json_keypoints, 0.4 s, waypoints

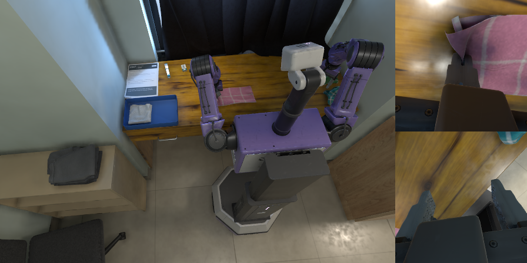R 444 -394 164, 0 0 -100, -71 -71 0, 80. L 513 185 25, 0 -10 -99, 0 -99 10, 2. Base. Camera -342 318 1179, 47 0 -88, -8 -100 -4
{"right": {"points": [443.9, -393.5, 283.6, 478.9, -358.7, 163.4, 408.5, -429.1, 163.7]}, "left": {"points": [513.4, 197.4, 144.4, 512.9, 173.8, 26.2, 512.8, 196.2, 23.9]}, "base": [0.0, 0.0, 0.000]}

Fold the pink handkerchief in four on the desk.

{"right": {"points": [443.6, -393.6, 283.2, 478.7, -358.8, 163.1, 408.3, -429.2, 163.4]}, "left": {"points": [512.7, 187.8, 175.6, 512.2, 165.6, 57.0, 512.2, 190.1, 55.0]}, "base": [0.2, 0.0, 0.000]}
